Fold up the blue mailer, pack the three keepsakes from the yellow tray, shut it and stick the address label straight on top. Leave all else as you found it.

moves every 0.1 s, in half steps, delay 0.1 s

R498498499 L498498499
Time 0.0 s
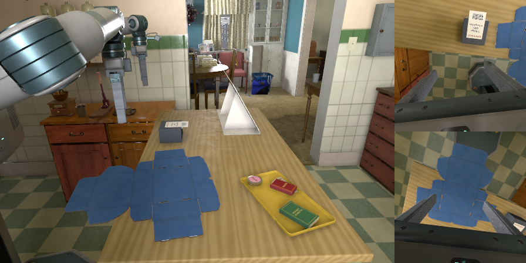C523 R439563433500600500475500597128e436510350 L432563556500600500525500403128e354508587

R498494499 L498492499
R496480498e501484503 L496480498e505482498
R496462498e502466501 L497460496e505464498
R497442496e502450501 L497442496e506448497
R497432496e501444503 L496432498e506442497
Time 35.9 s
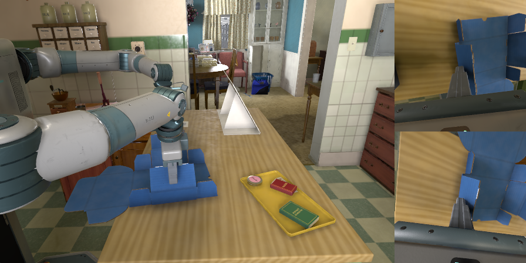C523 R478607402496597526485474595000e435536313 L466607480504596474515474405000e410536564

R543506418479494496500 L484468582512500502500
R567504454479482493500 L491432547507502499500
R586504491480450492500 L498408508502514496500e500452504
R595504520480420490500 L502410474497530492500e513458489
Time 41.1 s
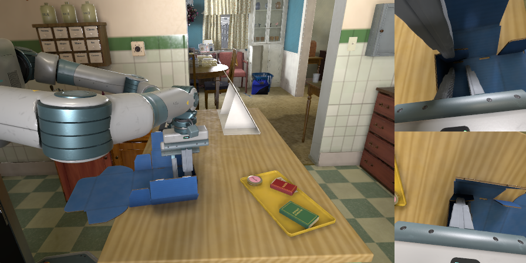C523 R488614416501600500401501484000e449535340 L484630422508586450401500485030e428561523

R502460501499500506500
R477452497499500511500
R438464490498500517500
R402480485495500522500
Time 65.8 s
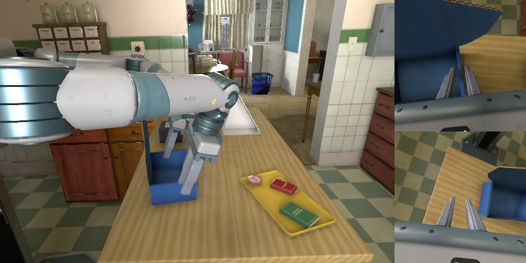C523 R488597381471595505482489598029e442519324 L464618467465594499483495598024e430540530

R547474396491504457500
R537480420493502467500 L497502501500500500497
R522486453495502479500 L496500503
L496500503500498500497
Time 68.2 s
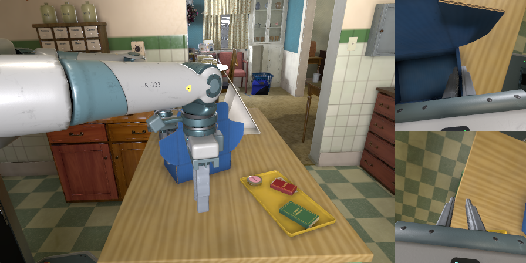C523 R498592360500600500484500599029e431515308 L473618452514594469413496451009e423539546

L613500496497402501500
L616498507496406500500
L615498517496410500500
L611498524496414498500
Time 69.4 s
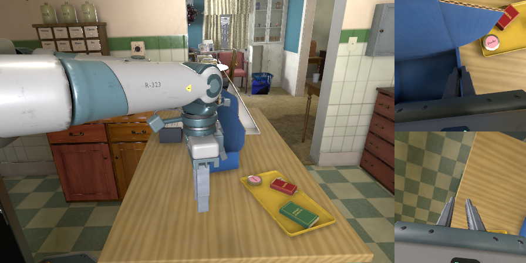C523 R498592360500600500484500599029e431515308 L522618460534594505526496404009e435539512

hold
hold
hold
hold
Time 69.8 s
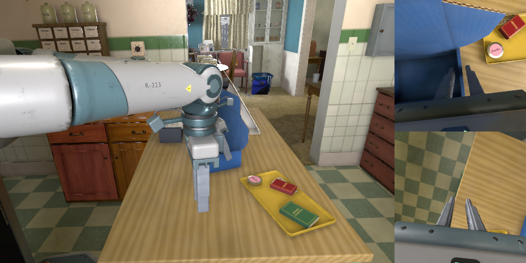C523 R498592360500600500484500599029e431515308 L524618462534594507533495406030e435540510

L497488501
L497476501
L496454503
L496436503
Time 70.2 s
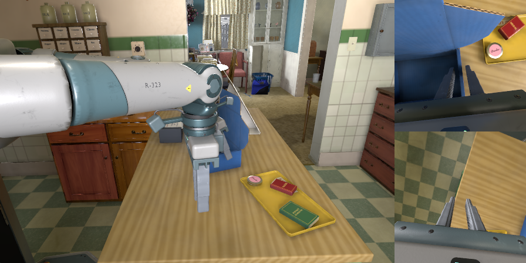C523 R498592360500600500484500599029e431515308 L524617461535594507533495406030e435539510

L496426503
L497428501
L497450501
L497472501
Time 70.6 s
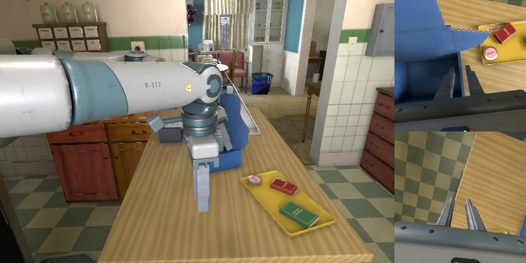C523 R498592360500600500484500599029e431515308 L524607462535594507533495406030e436534512

hold
hold
hold
hold
hold
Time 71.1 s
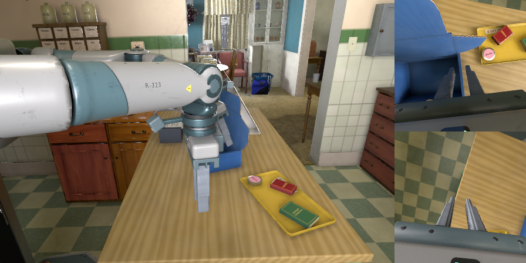C523 R498592360500600500483500599029e431515308 L524603462534594507533495406030e436532512

R496496503 L496496503
hold
L495496504
hold
L496498503
hold
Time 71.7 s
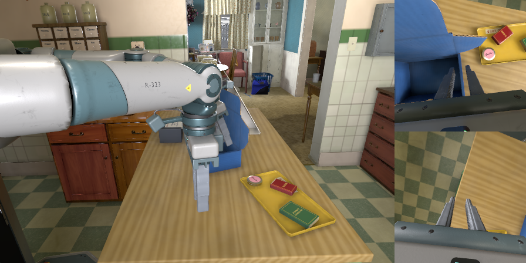C523 R498592360500600500483500599029e431515308 L524603462535594507533495406030e436532512

hold
R524506497498522495540 L477490522501512503500e493492530
R555516490496546491540 L455482547501526503500e483484577
R583526487496568487536 L427470579503544504500e466474631
R598528486492580485500 L406464602503556504500
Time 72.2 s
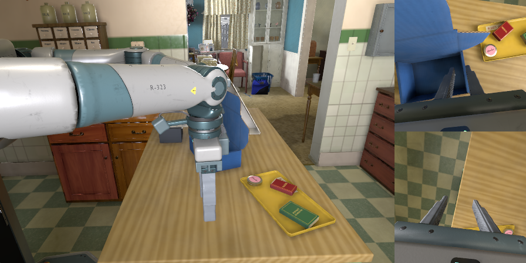C523 R503594359502600499498501600075e432516309 L520602466534594505525496403030e435530517

R604532482493586483500 L391460614503564506500
R607532481491588482500 L383458620503568506500
R609532478492590480500e556522592 L381454620503570506500
R606532479492588480500 L381454620503570506500e400480644
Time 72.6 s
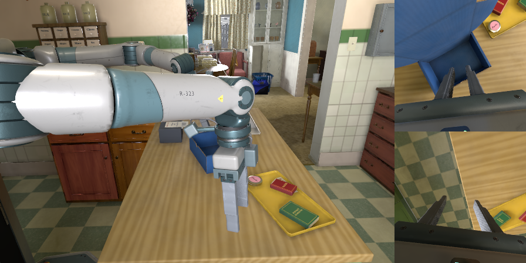C523 R520599356508599492545503589075e439518319 L504596484532595495490498400030e424526545

R594526479493578483500 L380454622505570507500e397478629
R578522484494564486500 L380456622505570507500e394484616
R548514489497542489500 L384456618505568507500e394488603
L391460610503564506500e396494590
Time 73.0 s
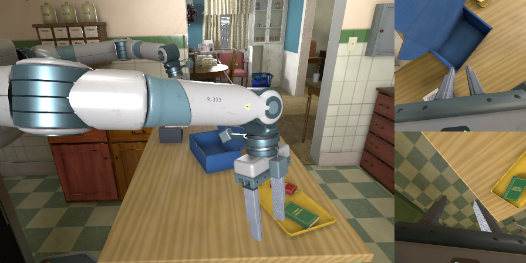C523 R535604353511598485578501563075e447522334 L485589503526596486453500412030e407523568

L409466588502552505500e418496566
R499498497499504497500 L432474566503538504500e441496544
L460484538503524504500
L479492518
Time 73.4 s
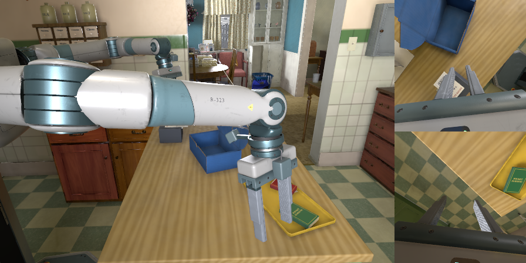C523 R537604353512598483582500558075e449523337 L472584518519596481431500428030e392522581

hold
hold
hold
hold
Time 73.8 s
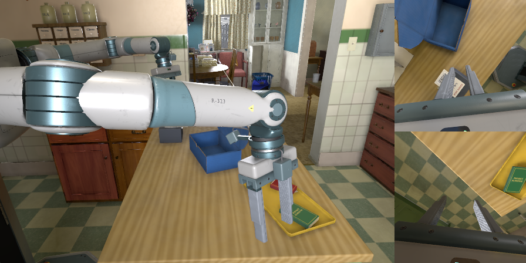C523 R537605353512598483582500557075e449523338 L470583519517597481428500430030e390521582

hold
R498498499
R499498497 L499498497
hold
L499498497
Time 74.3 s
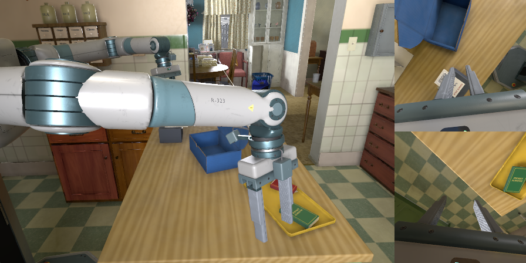C523 R537604353512598483582500557075e449523338 L470583519517597481428500430030e390521582

hold
hold
B503502501
B511508503
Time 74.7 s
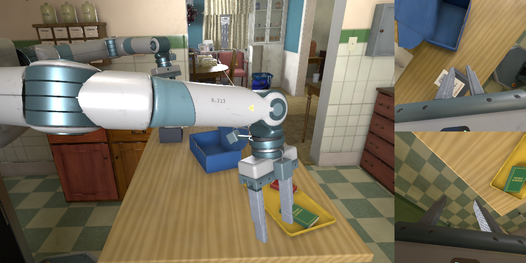C523 R538604353512598483582500557075e449523338 L470583519517597481428500430030e390521582

B522515507
B532522510
B539527512
B541530513
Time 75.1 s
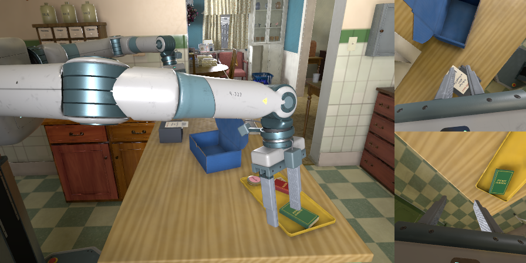C523 R549604366513598484580499559075e458524348 L478583531518597482430500429030e395521590

B540529512
B535524511
B526518508
B515510505
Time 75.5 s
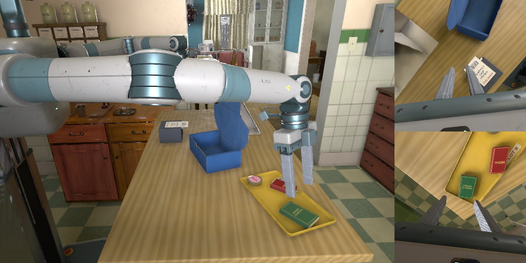C523 R566604390513598483578500562075e476523367 L489584552518597482433499426030e404521608

hold
L495494493
hold
hold
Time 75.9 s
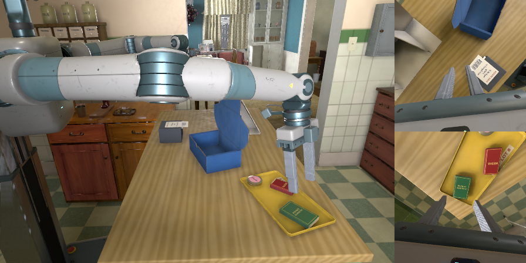C523 R567604392514598484578499563075e480523371 L490583553519597483433500426030e405521612

hold
hold
hold
hold
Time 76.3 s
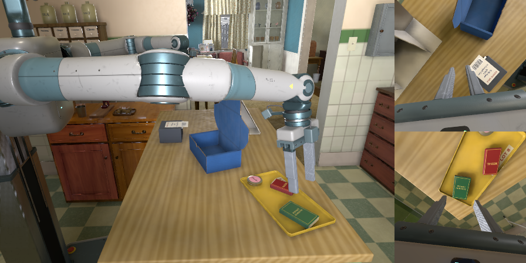C523 R568605393513598484578500563075e480523372 L490584554518597482433499426030e406521612

hold
R496498498
hold
hold
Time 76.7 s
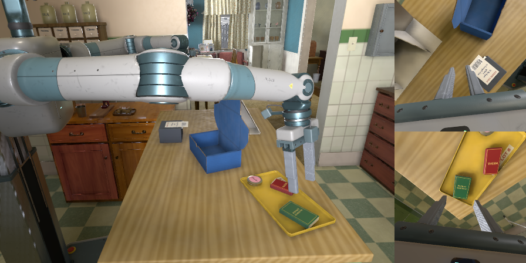C523 R568604392514598484578500563075e480523371 L490583554519597483433500426030e406521612

hold
R498526499
R500554500
R503580499
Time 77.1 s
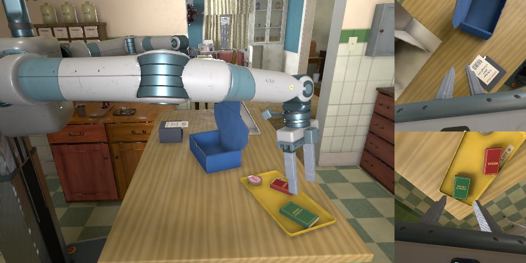C523 R568606392513598484578500563075e480524372 L490583554519597482433500426030e406521612

R504588500
R502584501
R499574502
R498564499
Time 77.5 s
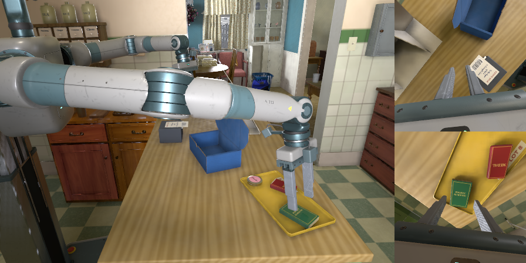C523 R569620392513598484578500563075e481533375 L490583554519597483433499426030e406521612

R498556499
R496538498
hold
hold
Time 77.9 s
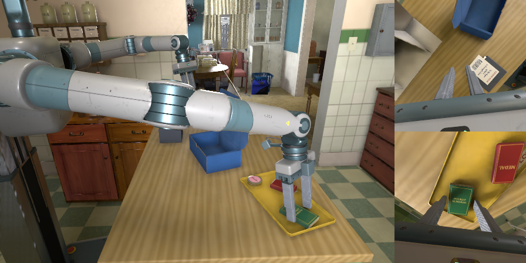C523 R569629392513598484578500563075e481539378 L490583554519597483433500426030e406521612

R496500500
hold
R496498500500500500497
hold
